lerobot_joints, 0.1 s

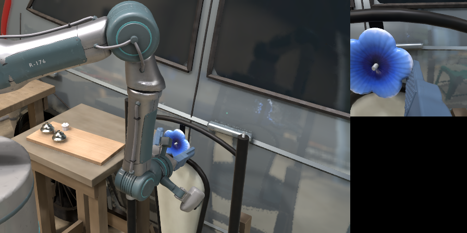R joints 71 67 118 133 85 15, 385 -474 893, 91 -40 -15, -42 -85 -32, 90. Torso joints 261. Base. Camera -802 -616 1623, 88 14 -46, 17 -99 3
{"j1.pos": 71.0, "j2.pos": 67.2, "j3.pos": 118.1, "j4.pos": 133.2, "j5.pos": 85.2, "j6.pos": 14.8, "grip.pos": 100, "t1.pos": 261.3, "forward.pos": 0.0, "left.pos": 0.0, "turn_left.pos": 0.0}

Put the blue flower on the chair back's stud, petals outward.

{"j1.pos": 72.2, "j2.pos": 67.0, "j3.pos": 119.1, "j4.pos": 132.3, "j5.pos": 85.7, "j6.pos": 14.1, "grip.pos": 100, "t1.pos": 261.3, "forward.pos": 0.0, "left.pos": -0.2, "turn_left.pos": 0.0}
